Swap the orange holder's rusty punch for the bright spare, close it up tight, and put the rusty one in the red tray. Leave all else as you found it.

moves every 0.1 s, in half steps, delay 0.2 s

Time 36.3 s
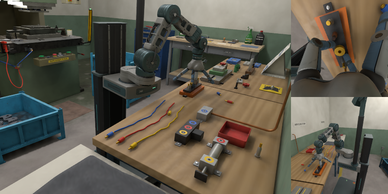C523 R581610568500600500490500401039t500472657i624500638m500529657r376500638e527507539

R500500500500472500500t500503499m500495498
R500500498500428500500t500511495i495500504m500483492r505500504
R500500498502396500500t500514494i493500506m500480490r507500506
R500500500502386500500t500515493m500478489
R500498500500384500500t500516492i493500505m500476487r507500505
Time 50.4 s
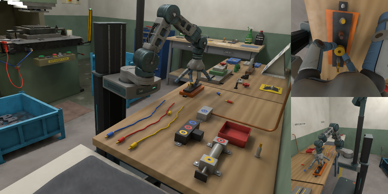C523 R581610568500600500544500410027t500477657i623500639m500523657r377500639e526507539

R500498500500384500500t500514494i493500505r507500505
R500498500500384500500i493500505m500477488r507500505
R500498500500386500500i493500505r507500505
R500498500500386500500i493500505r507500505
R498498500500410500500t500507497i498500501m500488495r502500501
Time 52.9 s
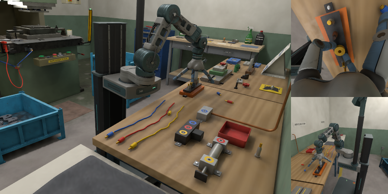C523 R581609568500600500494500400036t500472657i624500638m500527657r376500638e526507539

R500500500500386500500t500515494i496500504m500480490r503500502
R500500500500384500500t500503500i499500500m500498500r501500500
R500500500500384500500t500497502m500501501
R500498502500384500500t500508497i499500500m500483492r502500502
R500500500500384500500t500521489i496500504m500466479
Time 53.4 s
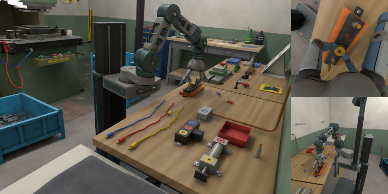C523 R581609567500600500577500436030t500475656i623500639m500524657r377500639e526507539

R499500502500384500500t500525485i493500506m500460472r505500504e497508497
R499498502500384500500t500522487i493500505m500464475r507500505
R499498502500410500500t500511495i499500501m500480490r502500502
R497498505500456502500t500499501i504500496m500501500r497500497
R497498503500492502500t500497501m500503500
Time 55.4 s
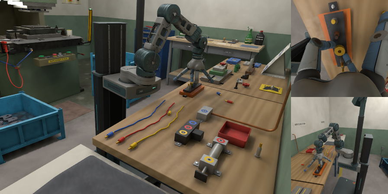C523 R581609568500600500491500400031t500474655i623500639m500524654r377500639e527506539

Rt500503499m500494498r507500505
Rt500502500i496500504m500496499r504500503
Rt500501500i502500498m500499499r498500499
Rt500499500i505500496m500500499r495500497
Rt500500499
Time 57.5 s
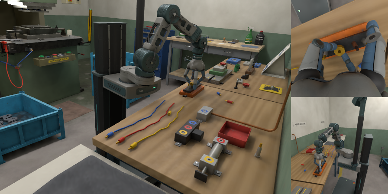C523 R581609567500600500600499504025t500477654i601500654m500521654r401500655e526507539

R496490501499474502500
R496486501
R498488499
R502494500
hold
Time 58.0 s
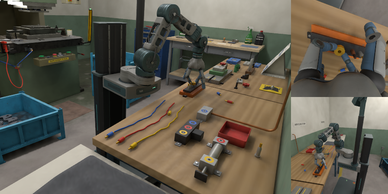C523 R581607568500600500590500544025t500477654i598500655m500521654r402500655e526506538

hold
hold
R500480498
R500460498
R505446495500506500500
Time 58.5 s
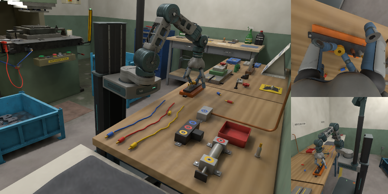C523 R581606568500600500590501544025t500477654i598500655m500521654r402500655e525506538

R512446489500512500500
R526462479500522500500
R534482471500532500500
R539498467500538500500
R541504467500540500500
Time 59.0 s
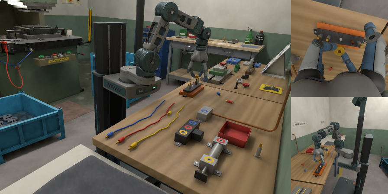C523 R586595563500600500595500530025t500477654i598500655m500521654r402500655e524505536

R540506465500540500500
R540506465500540500500
R540506465500538498500
R541510467500538498500e527518493
R539516467500538498500
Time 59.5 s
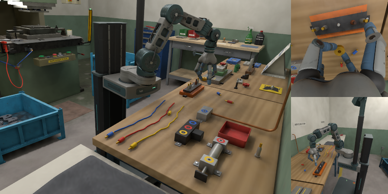C523 R596597554499600500600501494025t500477654i598500655m500521654r402500655e531507535

R537528468500536500500
R528548474500528500500
R519566485500518498500
R508568492500508498500
R501560498
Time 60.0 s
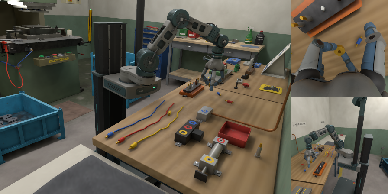C523 R605607547499600500594501467025t500477654i598500655m500521654r402500655e540513534

R500546500
R498534500
R500526500
R500524498t500518491m500470481
R500514500t500506498m500489495
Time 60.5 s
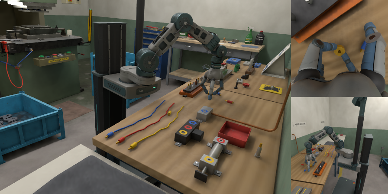C523 R605619547500600500594500466025t500477654i598500655m500521654r402500655e544517534

Rt500499500m500501500
Rt500497500m500503500
Rt500496500m500505500
hold
Rt500498500i503500498m500504500r497500498
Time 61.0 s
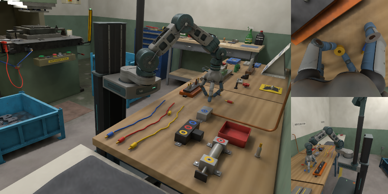C523 R605621547500600500594500466032t500474655i598500655m500525655r402500655e545517535

Rt500496501i514500492m500505501r487500493
Rt500495502i518500489m500506502r485500491
Rt500495502i515500491m500505502r482500488
Ri514500490m500504502r485500489
Rt500498501i510500493r489500492
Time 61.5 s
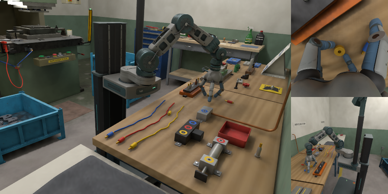C523 R605621547500600500594500466045t500468657i613500646m500532656r388500647e545517535

hold
Ri504500497m500501500r497500498
R500492500
R500476500
R500456500
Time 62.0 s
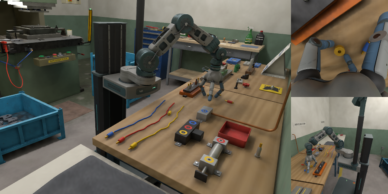C523 R605620547500600500594500466049t500466658i624500639m500534657r376500639e545517534

R498434499
R500426498
R500428500
R500440502
R500456502
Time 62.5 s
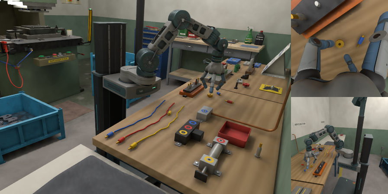C523 R605604547501600500594500466049t500466658i624500638m500534657r376500638e539512533

R500474500
R500490500
hold
hold
Rt500499500m500501500
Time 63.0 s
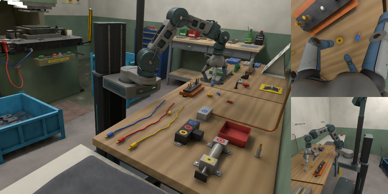C523 R605598547500600500594500466049t500466658i624500638m500534657r376500638e537510533

Rt500491503i496500503m500509503r504500503
Rt500472505i487500510m500528505r513500510
Rt500455503i477500516m500544504r523500516
Rt500455497i474500515m500547498r525500515
Rt500468495m500536495r519500511
Ri489500505m500520495r511500505
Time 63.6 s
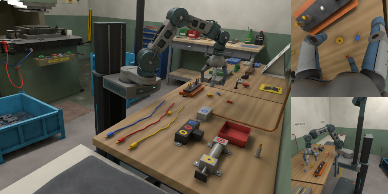C523 R605598547500600500594500466132t500423662i604500652m500573663r396500652e538510533

Rt500494498
hold
R500500500500502500500t500505500i493500501m500495500r506500500
R497498503500506500500t500512500i488500500m500489500r512500500
R491498506500510500500t500512500i488500500m500489500r512500500
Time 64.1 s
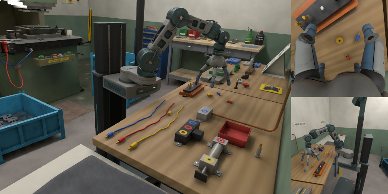C523 R605598547500600500594500465160t500408658i592500658m500592658r408500658e538510533

R487498512500516500500t500511499i490500499m500490499r511500499
R481496515500522500500t500511499i489500499m500490499r511500499
R478496518500528500500t500511500i489500500m500489500r511500500
R476494521500530500500t500513500i488500500m500489500r512500500
R474494521500532500500t500513500i488500500m500488500r513500500
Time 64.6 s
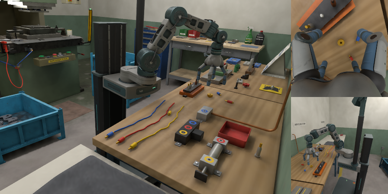C523 R601597550500600500587500450128t500428657i574500657m500575658r426500657e535509534

R474494521500532500500t500512500i488500500m500489500r512500500
R475496523500532502500t500512500i488500500m500489500r512500500
R475496523500532502500t500505500i488500500m500488500r511500500
R474496521500530500500t500505500i495500500m500490500r505500500
R474494521500530500500i495500500m500495500r505500500
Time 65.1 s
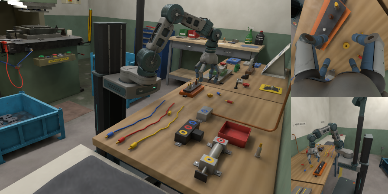C523 R595596556500600500568500427094t500446657i557500658m500558658r444500657e530506535

R474494521500532500500i497500500m500497500
R474496521500532500500t500509499i486500498m500488498r514500498
R474496521500532500500t500504499i495500499m500494499r505500499
R474494521502530500500t500499500i501500500m500501500r499500500
R475494523502530501500r494500501
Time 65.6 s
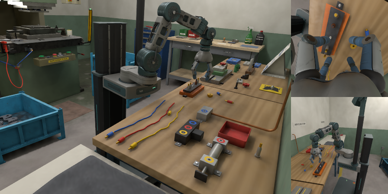C523 R588595562500600499545499411074t500453657i546500657m500546657r454500657e525504536

R476494521500530502500
R480496518500526500500e489504499
R483498515500520500500
R486498508500514500500
R491498506500510500500
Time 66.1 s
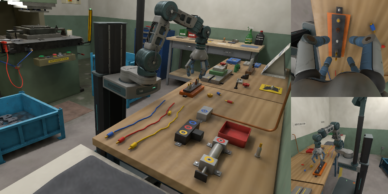C523 R582594567500600500522500402083t500449657i551500657m500551657r449500657e522504536

R497500505
hold
hold
hold
R500514500
R500532500
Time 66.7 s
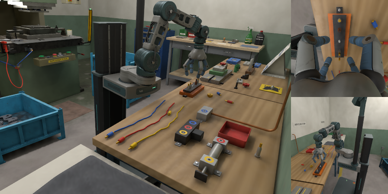C523 R581594568500600500517500402083t500449657i551500657m500551657r449500657e521503536

R500554500
R500566500500502502500
R500566500
R500560500
R500546500
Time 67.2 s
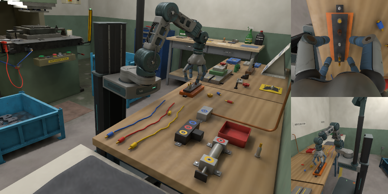C523 R581605568499600500517500401084t500449657i551500657m500551657r449500657e526506539

R500534498
R500518498
hold
hold
Rt500505500i495500500m500495500r505500500
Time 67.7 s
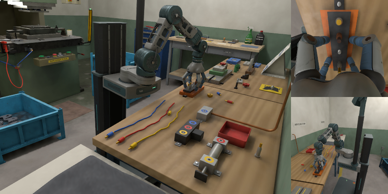C523 R581615568499600500516500401084t500449657i551500657m500551657r449500657e529508540

hold
Rt500505500m500495500r505500500
Rt500499500i495500500m500495500r505500500
Rt500501500i499500500m500499500r501500500
Rt500510498i485500497m500485497r515500497
Rt500521495i472500491m500471491r529500491
Rt500527491i461500484m500461484r539500484
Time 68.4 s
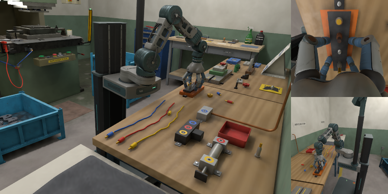C523 R581615568499600500517500401072t500454657i545500657m500546658r455500658e529508540

Rt500525491
Ri463500485
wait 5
R500496500
hold
hold
R500480500
R500462500
R500448502
R500436502
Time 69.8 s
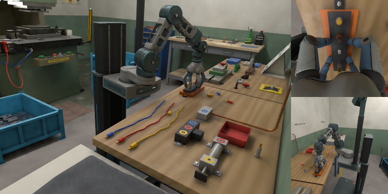C523 R581613568499600500517500401069t500456657i544500657m500544657r456500657e528507539

R500428500
R500424498
R499434488500506500500
R499450473500514500500
R498470453500524500500
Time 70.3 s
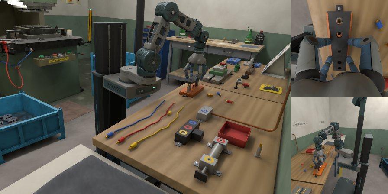C523 R581597567500600500516500401069t500456657i544500657m500544657r456500657e522503536

R497488439500532500500
R497496433500536500500
R497498431500538500500
R496498429498538500500
R496498427498538500500
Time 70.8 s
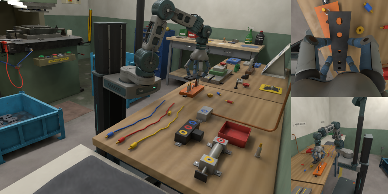C523 R581592554500600501491501400069t500456657i544500657m500544657r456500657e517502530

R498496428500538500500
R496496429500538498500
R496498429500536498500
R497498431500536500500
R498504436498534500500
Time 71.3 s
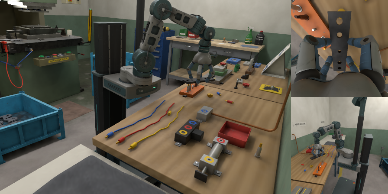C523 R580593535500600500457500410069t500456656i544500657m500544657r456500657e513502524

R498514445498530500500
R497542464500520500500
R497568480500510500500
R499576494
R500570500
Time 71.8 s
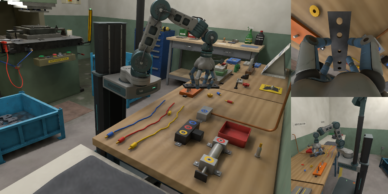C523 R579600521500600500436500423069t500456656i544500657m500544657r456500657e516504521

R498552500
R498536500
R499522502
R500518502e508512498
R500516500
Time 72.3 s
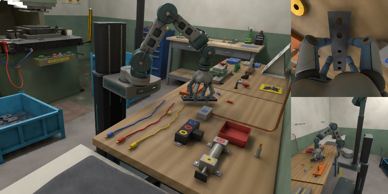C523 R579616520500600500435500424069t500456656i544500657m500544657r456500657e523507521

R500518498t500518495i471499490m501471490r528499490
R498510500t500506499i490500498m500490498r510500498
Rt500499500i501500500m500501500r499500500
Rt500497500i503500500m500503500r497500500
Rt500496500i504500500m500504500r496500500
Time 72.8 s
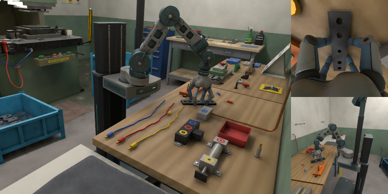C523 R580621520500600500436500424071t500455657i545500657m500545657r455500657e525509521

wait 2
R500500500t500500499
Rt500499500i501500500m500501500r499500500
hold
Rt500499501i501500500r499500500
Ri501500500m500501500r499500500
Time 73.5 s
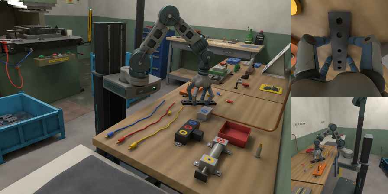C523 R579621520500600500436500424081t500450657i550500657m500550657r450500657e525509521

Rr499500500
hold
R500492500
R500476500
R500454500t500512500i488500500m500488500r512500500
R500432500
R500416502t500512500i488500500m500488500r512500500
R501408506500498500500t500512500i488500500m500488500r512500500
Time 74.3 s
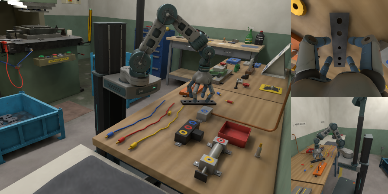C523 R579612520500600500436500424065t500459658i542500657m500543658r458500657e520506521

R503418520500492500500t500512500i488500500m500488500r512500500
R507438542500482502500t500511500i488500500m500488500r512500500
R510464562500474502500t500506498i491500497m500491497r509500497
R513486573500468500500t500503500i496500500m500496500r504500500
R512500579500466500500t500507497i491500496m500490496r510500496
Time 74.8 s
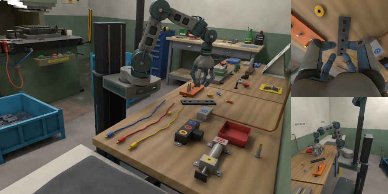C523 R581594528500600500445500417033t500475657i526500657m500526657r474500657e513503523

R513504581500466500500t500514494i480500491m500480491r520500491
R515506581500466500500t500502499i497500499m500497499r503500499
R512506579500464500500t500494503i507500504m500507504r493500504
R512506579500464500500r488500506
R512504579500464502500
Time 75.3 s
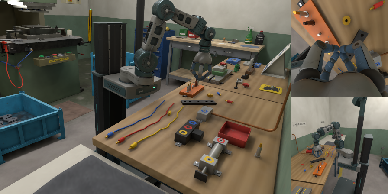C523 R584594549500600500473500404018t500480655i517500654m500517654r483500654e519503530

R512504579502466500500
R512506579502466500500
R511504574500468500500
R510504563500472500500
R507502550502478500500
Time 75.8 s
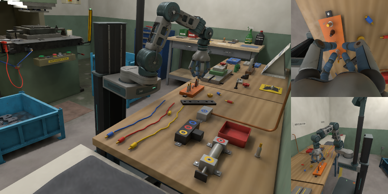C523 R587596570500600500504500400029t500476657i524500657m500524658r476500657e527505540

R503502534502486500500
R503500520500492500500
R502500508500496500500
hold
hold
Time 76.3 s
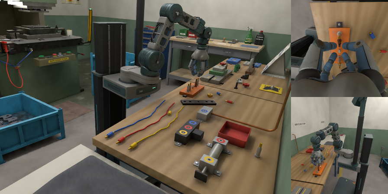C523 R589596578500600500517500401029t500476657i524500657m500524658r476500657e530506544

hold
hold
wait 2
R500520500
R500540500
R500554500
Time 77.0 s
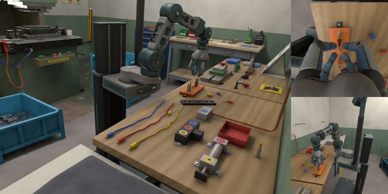C523 R588597578500600500517500401029t500476657i524500657m500524658r476500657e531506544

R500554500
R498548500e512516505
R500538500
R500522500
hold
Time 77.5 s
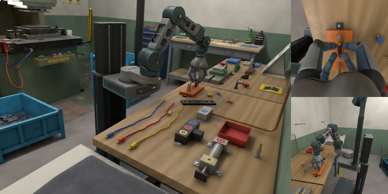C523 R588610578500600500517500401029t500476657i524500657m500524658r476500657e535509546

hold
Rt500505500i494500500m500494500r506500500
Rt500503500i498500499m500498499r502500499
Rt500505498i492500497m500492497r508500497
Rt500505500i495500500m500495500r505500500
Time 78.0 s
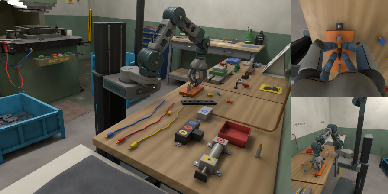C523 R588611578500600500517500401023t500479657i521500657m500521658r479500657e535510546

Rt500504501i497500501m500497501r503500501
Ri498500501m500498501r502500501
Rt500504501i496500501m500497501r504500501
Rt500504498i494500498m500494498r506500498
Rt500509496i488500494m500487494r512500494
Rt500510494i484500491m500483491r516500491
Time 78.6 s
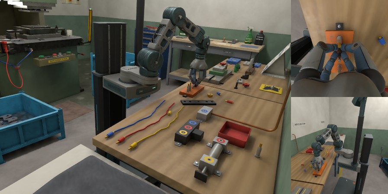C523 R588611578500600500517500401012t500485658i516500658m500516658r484500658e535510546

Rt500509495i486500492m500485492r514500492
Rt500509495i485500492m500485491r515500492
Ri485500491m500484491r515500491
Rt500510495
Rm500484491
hold
R500490500
R500474500
R500454500
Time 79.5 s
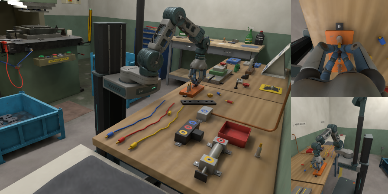C523 R588611578500600500517500401009t500486657i514500656m500514657r486500656e535509546

R500434500
R503428487
R512432466
R523450436
R531476411
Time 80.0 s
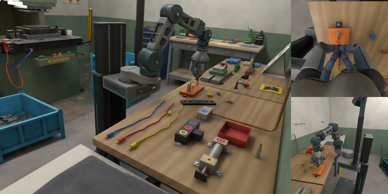C523 R589595575500600500517500401009t500486657i514500656m500514657r486500656e530506542

R535496396
R538504391
R538504391
R538504391
R536504392
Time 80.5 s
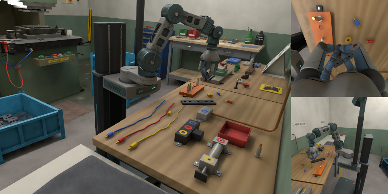C523 R599593549500600500517500401009t500486657i514500656m500514657r486500656e531507533

R539504393
R539504393
R538504391
R537508395e531532459
R534518400
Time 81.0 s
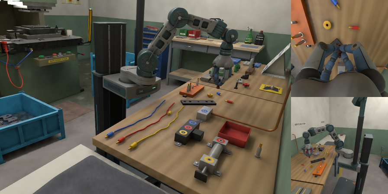C523 R608594520499600500517501401009t500486657i514500656m500514657r486500656e539511524

R527540421
R517564454t500509495m500483490
R508572482
R501562496
R500546500
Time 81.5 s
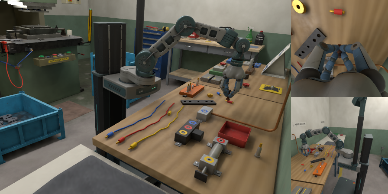C523 R614606503499600500517501401009t500486657i514500656m500514657r486500656e547520516

R499534502
R499524502
R498522500
R500516500t500505498i492500496m500491496r508500496
R500508500t500501500i501500500m500501500r501500500
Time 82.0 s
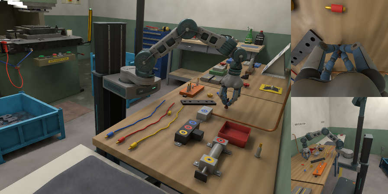C523 R614615503500600500517500401009t500486657i514500656m500514657r486500656e549522516

Rt500498500i502500500m500502500r498500500
Rt500496500i504500500m500504500r496500500
Rt500490500i509500500m500509500r490500500
Rt500490500i509500500m500509500r490500500
Rt500493500r493500500
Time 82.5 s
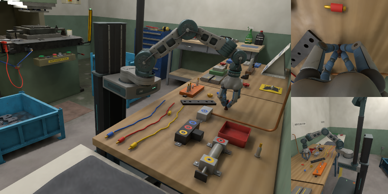C523 R614616503500600500517500401018t500481657i519500657m500519657r482500657e549523516

Rt500498500
hold
hold
R500480500t500501500i498500500m500497499r502500500
R500458500t500505498i492500497m500491497r508500497
R500432498t500502499i498500499m500497499r503500499
